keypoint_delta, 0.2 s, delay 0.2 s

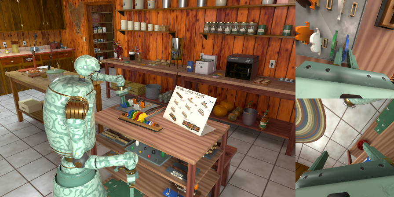R -97 951 1052, 0 100 0, -15 0 99, 110. L -218 696 1832, 12 99 -10, -63 0 -78, 16. Base. Camera 1569, 0 34 94, 100 0 0

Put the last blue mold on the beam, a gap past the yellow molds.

R500500500 L500503499
